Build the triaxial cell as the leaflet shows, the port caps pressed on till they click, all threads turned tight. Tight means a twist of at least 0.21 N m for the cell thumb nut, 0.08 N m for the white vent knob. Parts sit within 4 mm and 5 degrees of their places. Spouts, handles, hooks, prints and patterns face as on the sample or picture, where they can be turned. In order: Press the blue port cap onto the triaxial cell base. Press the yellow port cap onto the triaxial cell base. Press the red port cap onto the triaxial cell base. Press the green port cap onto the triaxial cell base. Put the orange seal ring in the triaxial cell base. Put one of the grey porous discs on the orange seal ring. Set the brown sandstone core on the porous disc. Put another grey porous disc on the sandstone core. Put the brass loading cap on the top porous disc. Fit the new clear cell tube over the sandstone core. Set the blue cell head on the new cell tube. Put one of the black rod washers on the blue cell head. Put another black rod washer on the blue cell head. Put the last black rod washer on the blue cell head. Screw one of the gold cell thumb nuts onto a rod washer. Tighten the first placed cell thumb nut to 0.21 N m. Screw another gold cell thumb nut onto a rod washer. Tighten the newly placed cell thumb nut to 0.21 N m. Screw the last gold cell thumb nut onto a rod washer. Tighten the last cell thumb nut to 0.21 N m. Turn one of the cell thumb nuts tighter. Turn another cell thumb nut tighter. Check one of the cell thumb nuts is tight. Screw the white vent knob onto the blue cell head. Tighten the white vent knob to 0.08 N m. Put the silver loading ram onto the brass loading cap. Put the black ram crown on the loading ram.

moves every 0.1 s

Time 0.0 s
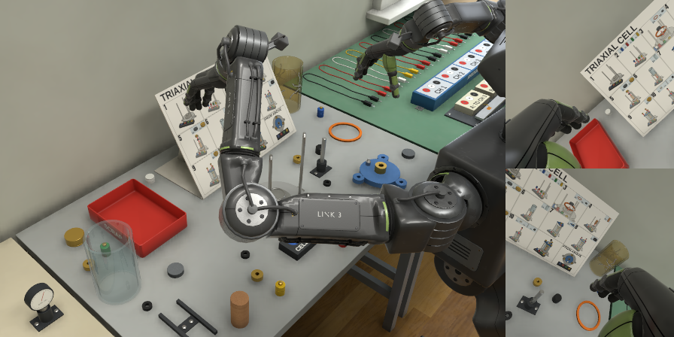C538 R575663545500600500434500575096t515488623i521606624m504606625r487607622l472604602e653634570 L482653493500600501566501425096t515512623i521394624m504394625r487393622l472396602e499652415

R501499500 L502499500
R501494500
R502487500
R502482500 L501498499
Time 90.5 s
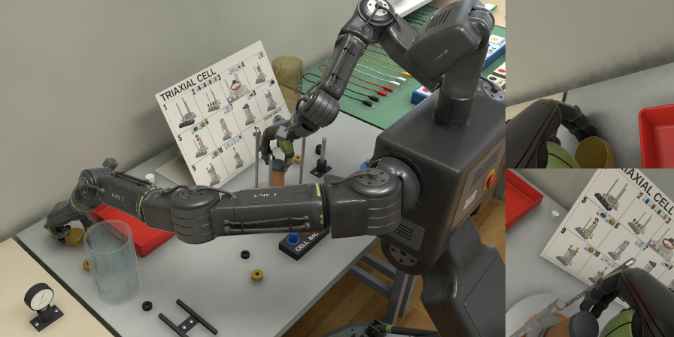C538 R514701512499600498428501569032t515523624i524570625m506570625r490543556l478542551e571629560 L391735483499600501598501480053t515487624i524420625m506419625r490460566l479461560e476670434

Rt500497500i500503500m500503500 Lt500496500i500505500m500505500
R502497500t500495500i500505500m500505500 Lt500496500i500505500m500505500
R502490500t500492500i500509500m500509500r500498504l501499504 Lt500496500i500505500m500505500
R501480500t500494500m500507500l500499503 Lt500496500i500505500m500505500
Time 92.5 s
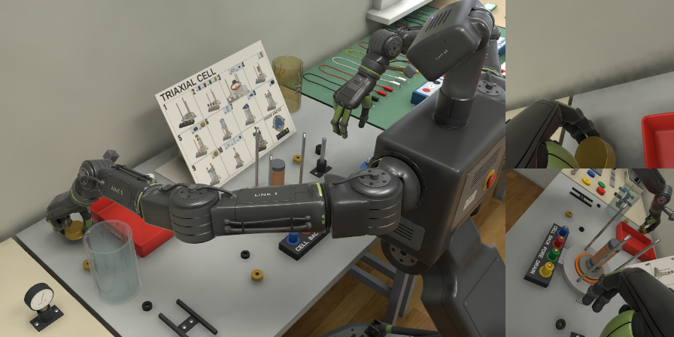C538 R564696545500600499423499436051t515514624i524580625m506580625r490540566l478539560e652655590 L394727484499600501598501480040t515481624i525427626m506426625r490459557l478459552e476666430

R540533507500467501500 L536466507500504500500
R539533507500467500500 L545473509500505499500r500499499
R538532507500468500500 L547475511500505500500
R534530507500471500500 L547475512500505500500
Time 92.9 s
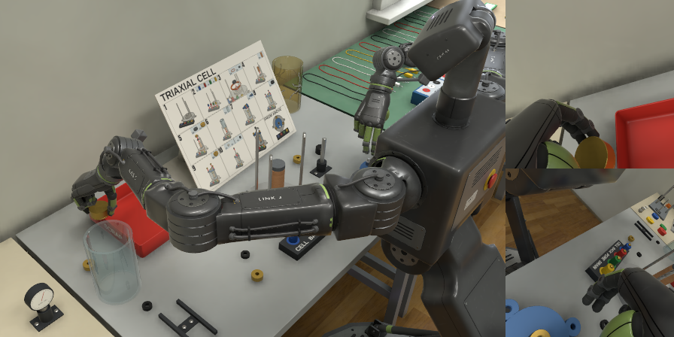C538 R581711549500600500461500408051t515514624i524580625m506580625r490540566l478539560e661661586 L411715488499600501596501473040t515481624i525427626m506426625r490458556l478458551e477659417

R523525504500481500500 L547475512500505499500e503489487
R511518502500491500500 L547476511500505499500e503489489
R504509501 L547476511500505499500e503489491
L547475511500505499500
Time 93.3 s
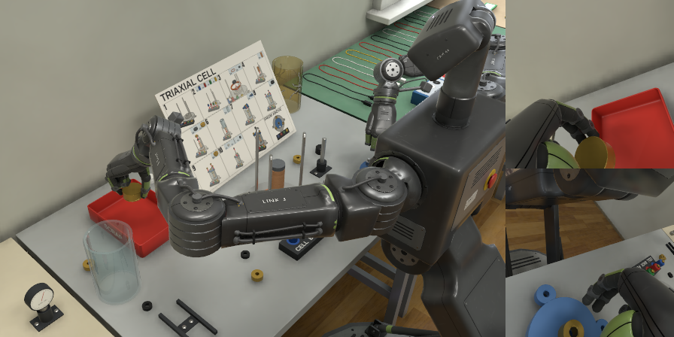C538 R587720550500600500478500402051t515514624i524580625m506580625r490540566l478539560e662663585 L431705494499600501594501466040t515481624i525427626m506426625r490457556l478458551e478654412

L548476511500506499500
L548475511500506500500
L547475511500505500500
L547475511500505499500t503479495i498512497
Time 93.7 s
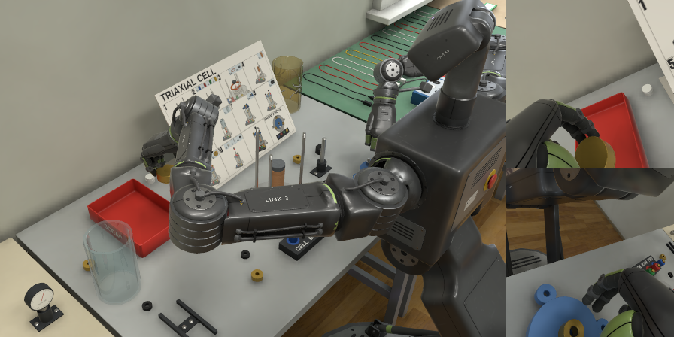C538 R587720550500600500478500402051t515514624i524580625m506580625r490540566l478539560e662663586 L452696499499600501591501459040t515481624i525427626m506426625r490457556l478458551e479651411

L547476511500505499500e499487511
L547476512500505499500e499485514
L547476511500505499500e500483517
L547476511499506500500e500482519
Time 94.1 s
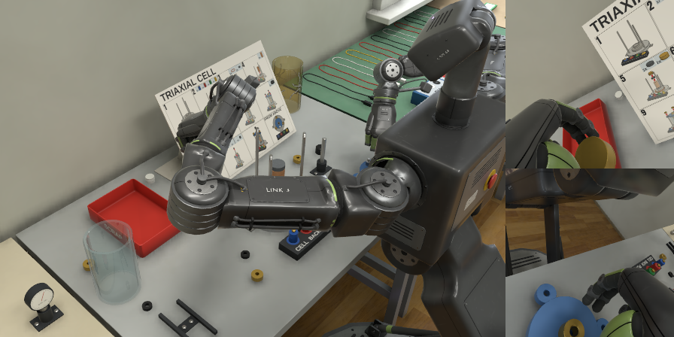C538 R587720551500600500478500402051t515514624i524580625m506580625r490540566l478539560e662663586 L472686504500600501588500452040t516482624i524427625m506427625r490457556l478458551e479645417

R501499499 L547475511500506500500
L547476510500505499500
R500499499500499500500 L547476510500505499500
R500499499 L546477510500505500500
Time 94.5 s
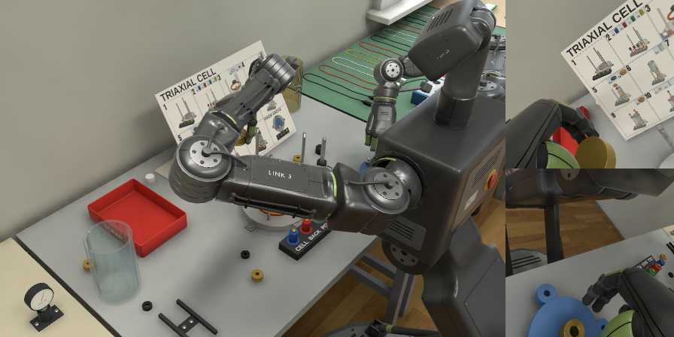C538 R587720550500600500479500402051t515514624i524580625m506580625r490540566l478539560e662663586 L493676509501600501583500445040t516482624i524427625m506427625r490457556l478458551e479637427

L547482510500505500500e508477530
L547490510500505500500e509479532
L538511508500505500500e505493529
L526533506e499508524
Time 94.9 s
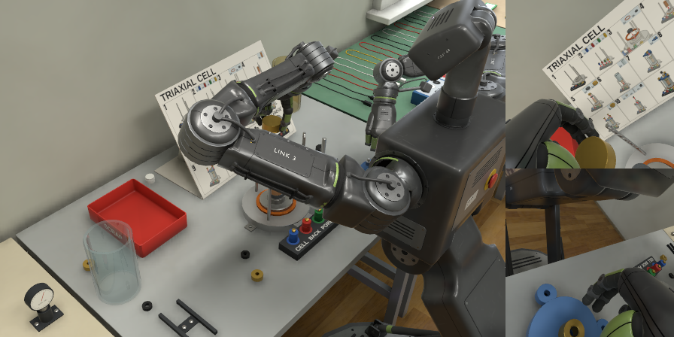C538 R587720551500600500479500402051t515514624i524580625m506580625r490540566l478539560e662663586 L512674514500600501579501439040t516482624i524427625m506427625r490457556l478458551e482629440

L513545502500501499500e496518518
L504544499e494521511
L500533498e495518506
L500521498e497513504
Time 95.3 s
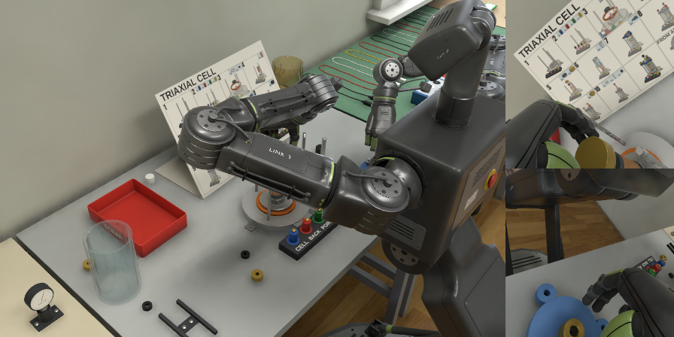C538 R587720551500600500479500402051t515514624i524580625m506580625r490540566l478539560e662663586 L515692515500600500579500438040t516482624i524427625m506427625r490457556l478458551e480637447

L500509498e499505501
hold
Lt501479496i498511498
L500498499
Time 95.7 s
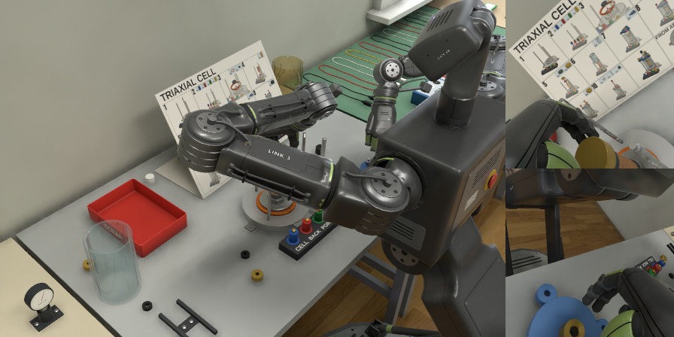C538 R587720551500600500479500402051t515514624i524580625m506580625r490540566l478539560e662663586 L515695515500600500579500438040t516482624i524427625m506427625r490457556l478458551e480639447

hold
hold
R500499498 L500499498
R499500497 L499499498
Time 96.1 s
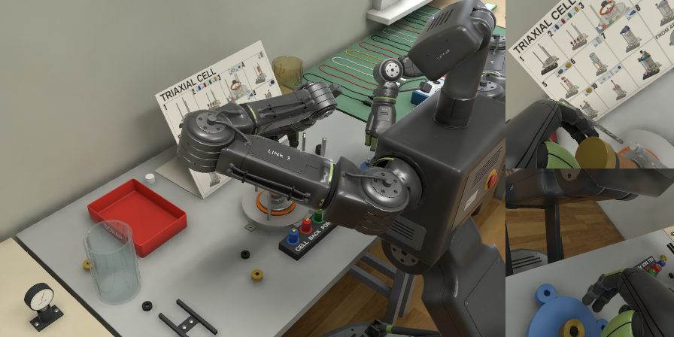C538 R587720550500600500479500402051t515514624i524580625m506580625r490540566l478539560e662663586 L515695515500600500579500438040t516482624i524427625m506427625r490457556l478458551e480639447

L499499498
R500499499
hold
hold
L500498499498501499500t500478495
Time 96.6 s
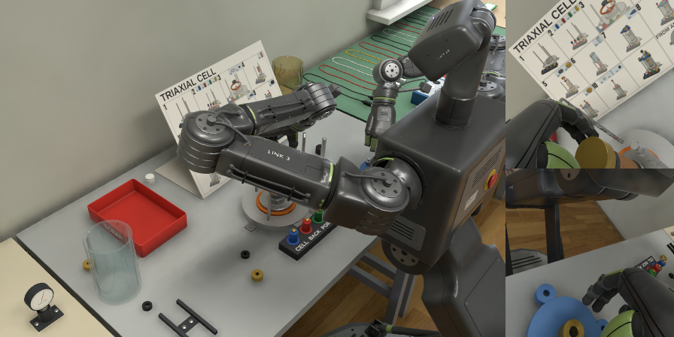C538 R587720550500600500479500402051t515514624i524580625m506580625r490540566l478539560e662664586 L515695515500600500579500438040t516482624i524427625m506427625r490457556l478458551e480639447

L500499499497501498500
L501502499
L501505499
L500506498500500500500
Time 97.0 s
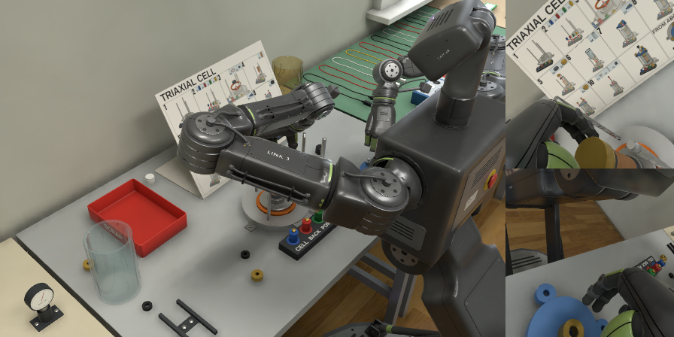C538 R587720550500600500479500402051t515514624i524580625m506580625r490540566l478539560e662664586 L515697515502600497578497438040t515482624i524427625m506427625r490457556l478458551e479640447

L500505498
L500503498
hold
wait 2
Rt500503500i499499500m500499500 Lt501489498i499506499m500505499
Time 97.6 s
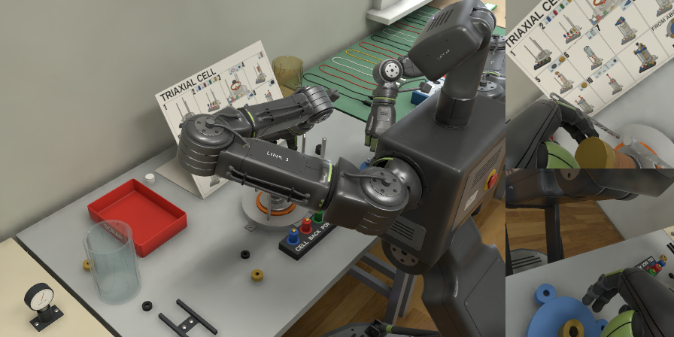C538 R587720550500600500479500402051t515514624i524580625m506580625r490540566l478539560e662664586 L515699515502600497578497438040t515482624i524427625m506427625r490457556l478458551e479641447

Rt500509499i499496500m500496499r500500499l501501498 Lt500501500i500501500m500501500
Rt500504500i500498500m500498500r501500500l501500500 L500497499t500502500i500498500m500498500
Rt500510499i500494500m500495500r500500498l501500498 L500495499t500504500i500496500m500496500
Rt500497500i500499500m500499500r500500501l500500501 L500489499t500508500i500489500m500489500r500501502l500501501
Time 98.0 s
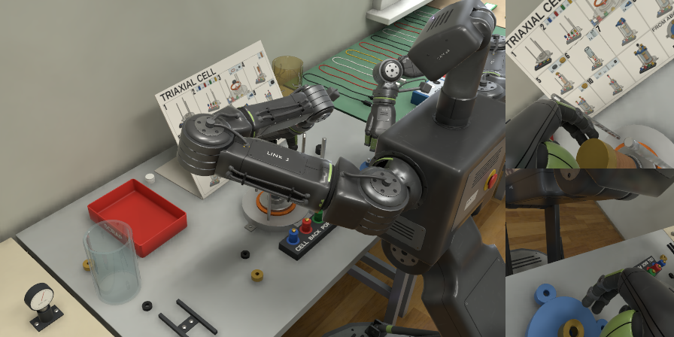C538 R587720550500600500479500402041t515520624i524577625m506577625r490540565l479539559e662663586 L515698515502600497578497438046t515485624i524425626m506425626r490457556l478458551e479641447

R500500499 L500482499t500509500r500503503l501502505
Rm500501500 L499469498t500505500i500494500m500494500r500502506l500501503
L497457496t501500500r500501504l501501506
L488455489r500500503l501501504e503480475
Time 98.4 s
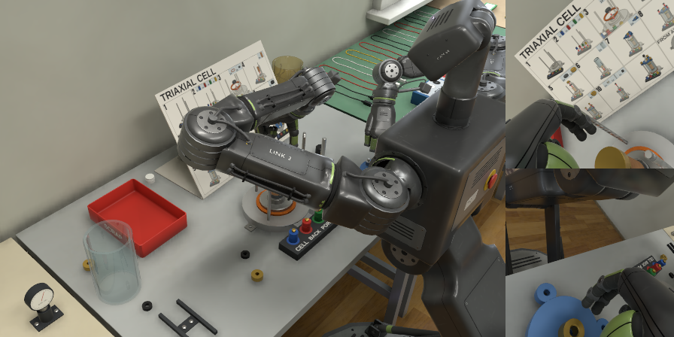C538 R587721550500600500479500402044t515517624i524576625m506576625r490540566l479539560e661664586 L514685515502600498578497438061t515492624i524416626m506416626r490460561l478460555e481635444

L478462481r500500502
L467477474500501500500r500500502l500500502
L460492470r500500502l500500502
L458502468r500500502
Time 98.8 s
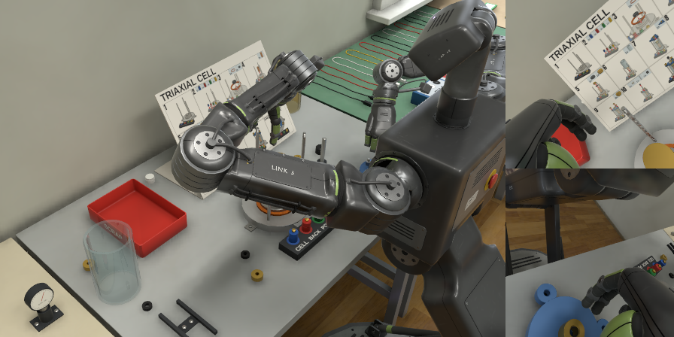C538 R587720550500600500479500402044t515517624i524576625m506576625r490540566l479539560e661664586 L501675505503600498578497437060t515491624i524416626m506416626r490460564l479460559e480635425

L459506468501501501500r500500502
L459508469
L459508469e511519453
L458507469
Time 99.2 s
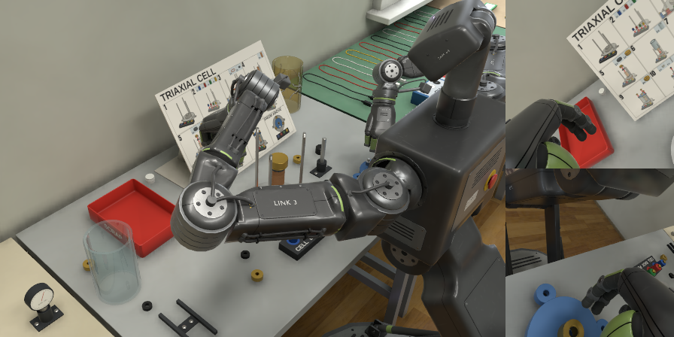C538 R586720550500600500479500402044t515517624i524576625m506576625r490540566l479539560e661663586 L483678491502600499577498436060t515491624i524416626m506416626r490460566l479461560e483645403

L458506469
L459507469500501500500
L459507469
L459507469501501501500
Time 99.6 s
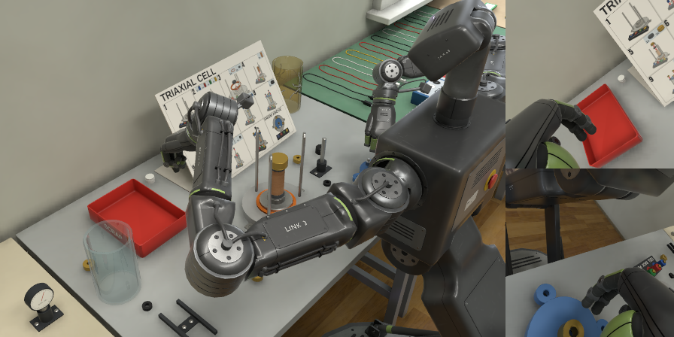C538 R587720550500600500479500402044t515517624i524576625m506576625r490540566l479539560e661663586 L464681477502600500576498435060t515491624i524416626m506416626r490460566l479461560e489653388

L459507469
L459507469
L459507470500501501500
L459507470
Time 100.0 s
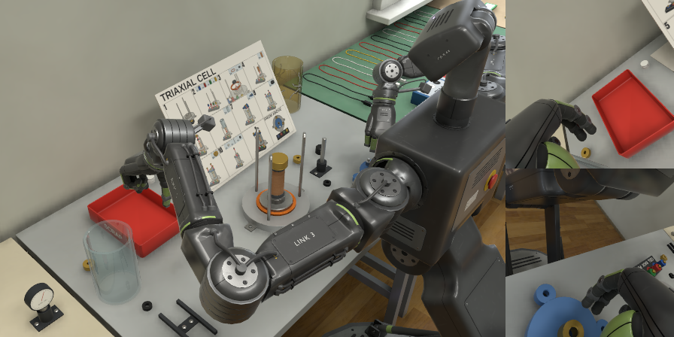C538 R587720550500600500479501402044t515517624i524576625m506576625r490540566l479539560e661663586 L446685463501600501576500434060t515491624i524416626m506416626r490460566l479461560e495657381

L459507470
L460507471
L465507474501501501500
L477509483
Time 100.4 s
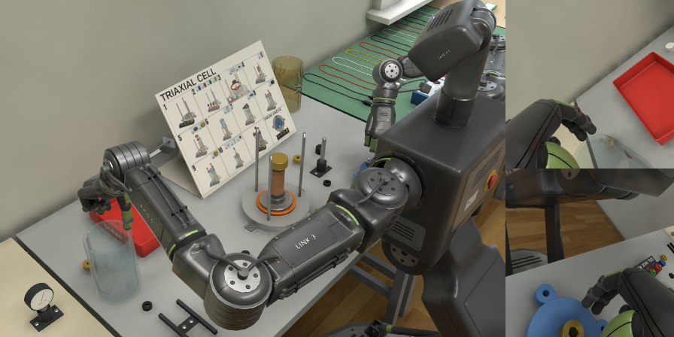C538 R586720550500600501479501402044t515517624i524576625m506576625r490540566l479539560e661663586 L429689450500600502575501434060t515491624i524416626m506416626r490460566l479461560e496658379

L489510492
R501499500 L497507498
hold
L502499500
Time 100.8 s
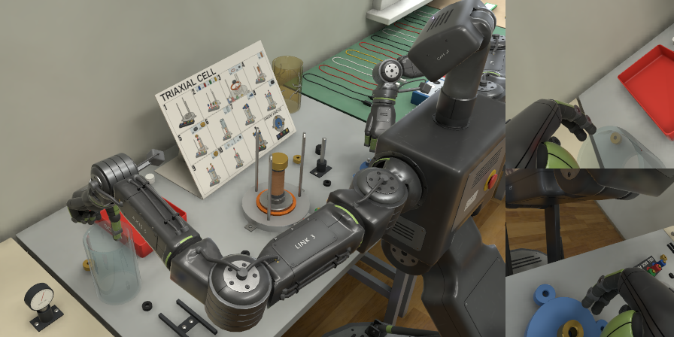C538 R586720550500600501479501402044t515517624i524576625m506576625r490540566l479539560e661663586 L425692448500600502575501434060t515491624i524416626m506416626r490460566l479461560e496658379

hold
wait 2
R501500501 L501499501
R502500501 L502499502
hold
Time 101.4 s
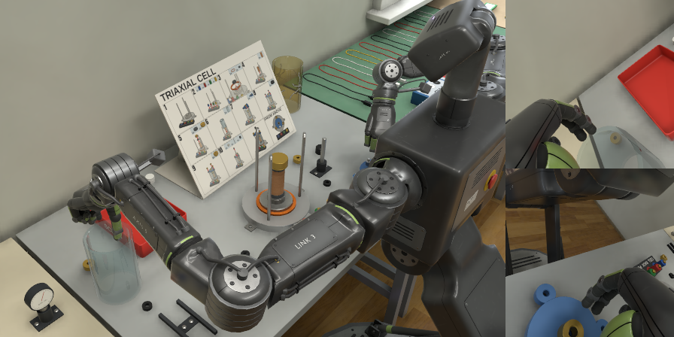C538 R587720550500600501479501402044t515517624i524576625m506576625r490540566l479539560e662663586 L426692448500600502575501434060t515491624i524416626m506416626r490460566l479461560e496658379

hold
hold
Lt500501500i500497499
Lt500512500i499485497m500492499r499500506l500501501
Lt500529495i499470491m499477495r498491529l501501514
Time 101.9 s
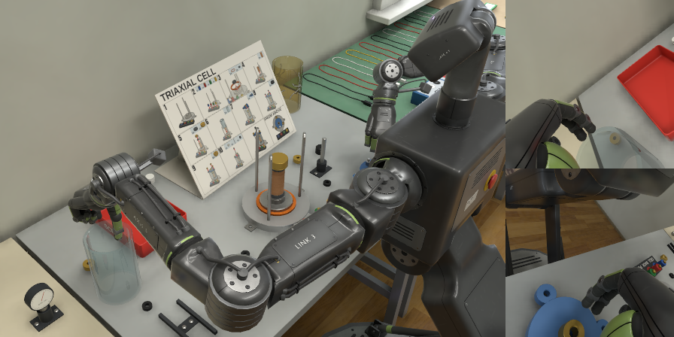C538 R587720550500600501479501402044t515517624i524576625m506576625r490540566l479539560e662663586 L426692448500600502575501434066t515493625i524411625m506414626r490460567l479461560e496658379

Lt500539486i498462485m498467490r496456548l497481540
Lt501532484i498473487m498463484r496417534l492438539
Lt498518487i498483489r497426512l488417510
Lt500507494r501451491l493437487
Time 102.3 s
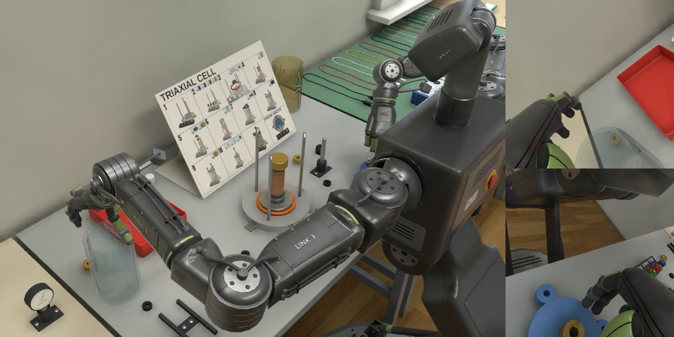C538 R587720550500600501479501402044t515517624i524576625m506576625r490540566l479539560e662663586 L426692448500600502575501434096t516533610i521374610m504373611r486389614l471406605e496658379

Lt500503496r502482491l499473483
Lr502491495l501491491
L501501500t500493506i500512510m500512510r501510509l503507507
L501507499t500488509i500512510r500511509
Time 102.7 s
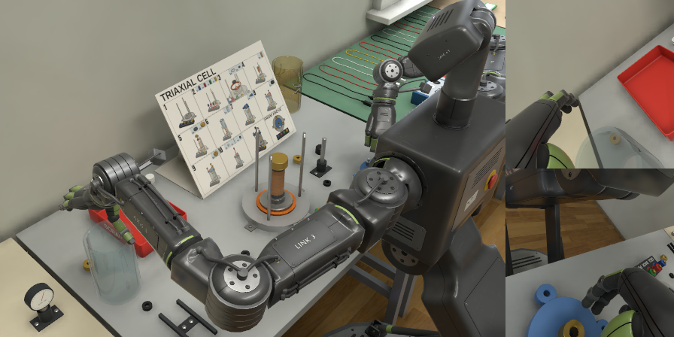C538 R587720550500600501479501402044t515517624i524576625m506576625r490540566l479539560e662663586 L426692448500600502575501434096t515535608i521372609m504372611r488372607l470379588e496658379

L501514499499500500500t500489509i500512510m500513510r500513509l502510509
L501519499t500491506i500505504m500506504r500506504
L501519500i500505503m500504502r500504503
L501514500t500496502
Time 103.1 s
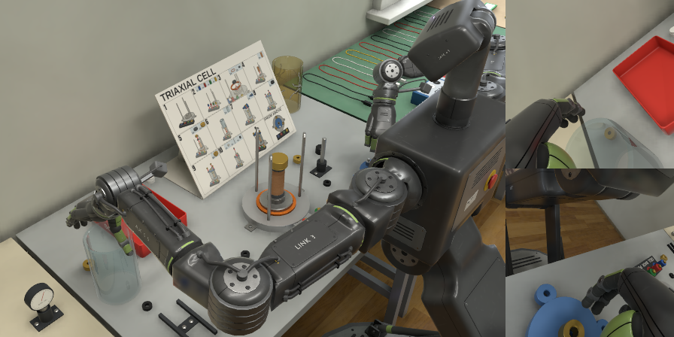C538 R587720550500600501479501402044t515517624i524576625m506576625r490540566l479539560e662663586 L426700448500600501575501434096t515522618i521384619m504384620r488385617l472389597e497659378

L501508501t500502499i500504502m500502501
Lt500499499i500506502m500504501
Lt500502499i501500500m500501500
Lt500497501i500501500m500501500
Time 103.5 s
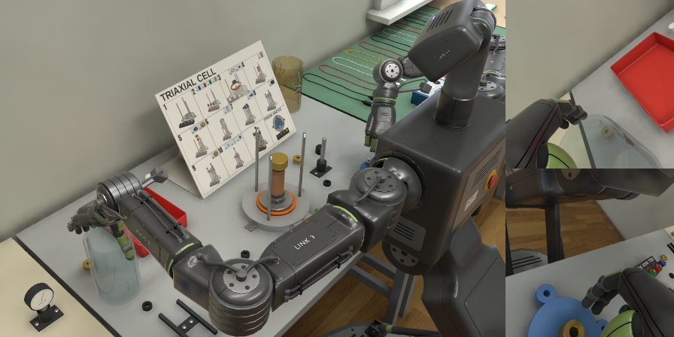C538 R587720550500600501479501402044t515517624i524576625m506576625r490540566l479539560e662663586 L426702448500600501575501434096t515521618i521390621m504388621r488386617l472389597e497659378

Lt500490504i500503502m500502501
Lt489497500i500510503m499508502r500510503
Lt490490503i501510503m499510502r498510503
Lt493491503i501510503m499510502r498510503
